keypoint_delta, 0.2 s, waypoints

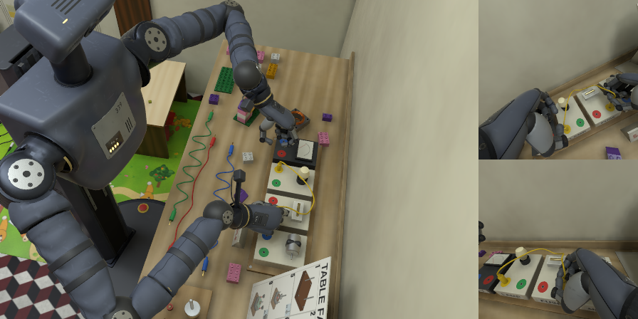R 128 1015 576, 22 73 65, 94 0 -33, 0, tips 18 40 102, 20 53 103, 6 43 72, -10 41 64, -22 39 58. L 137 930 720, -5 97 -25, -98 0 20, 11, tips 17 -28 106, 17 -66 108, 7 -43 74, -10 -41 66, -21 -39 59. Base. Camera 1104, 3 81 59, 100 -4 0

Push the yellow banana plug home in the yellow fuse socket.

R500501500494500501504500497t500492504i498508504m500500503r500500502l500499501 L500500500496500501504500499t500501500i500500500m500500499r500500500l500500500 B500500500
